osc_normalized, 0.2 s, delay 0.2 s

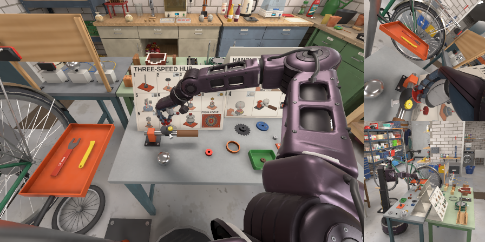R 497 -157 143, 0 0 -100, 67 74 0, 5, tips 12 30 104, 21 48 106, 4 47 105, -9 35 47, -18 35 43. Base. Head -27 47. Camera 122 -39 552, 61 -31 -73, -45 -89 0

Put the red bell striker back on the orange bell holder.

[0.007, -0.001, -0.009, 0.000, 0.000, 0.000, 1.00, 0.000, 0.000, 0.000, 0.000, 0.000, 0.000, 0.000, 0.000, 0.000, 0.000, 0.000, 0.000, 0.000, 0.000, 0.000, 0.000, 0.000, 0.000, 0.000, 0.000]
